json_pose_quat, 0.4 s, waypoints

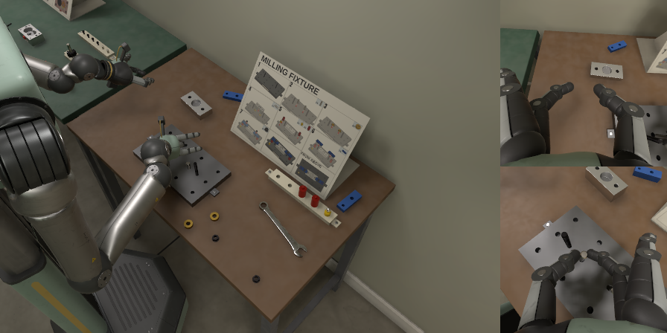R 409 55 76, 39 58 -72, 88 -47 9, 8, tips 0 -14 145, 23 89 140, 0 12 147, -23 89 140. L 450 288 174, 76 14 -64, 18 -98 -1, 30, tips 0 25 145, 23 -100 131, 0 -23 147, -23 -100 131. Base. Camera 138 -819 1158, 33 49 -81, 83 -55 0
{"right": {"position": [0.409, 0.055, 0.076], "rotation": [0.154, -0.787, -0.490, -0.341], "gripper": 0.008, "thumb": [0.000, -0.014, 0.145], "index": [0.023, 0.089, 0.140], "middle": [0.000, 0.012, 0.147], "ring": [-0.023, 0.089, 0.140]}, "left": {"position": [0.450, 0.288, 0.174], "rotation": [0.042, -0.901, -0.080, -0.424], "gripper": 0.030, "thumb": [0.000, 0.025, 0.145], "index": [0.023, -0.100, 0.131], "middle": [0.000, -0.023, 0.147], "ring": [-0.023, -0.100, 0.131]}, "base": [0.000, 0.000, 0.000]}

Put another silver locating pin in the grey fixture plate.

{"right": {"position": [0.409, 0.056, 0.068], "rotation": [0.120, -0.778, -0.504, -0.355], "gripper": 0.000, "thumb": [0.000, -0.008, 0.143], "index": [0.023, 0.094, 0.136], "middle": [0.000, 0.004, 0.144], "ring": [-0.023, 0.094, 0.136]}, "left": {"position": [0.449, 0.288, 0.174], "index": [0.023, -0.104, 0.128], "middle": [0.000, -0.023, 0.146], "ring": [-0.023, -0.104, 0.128]}}
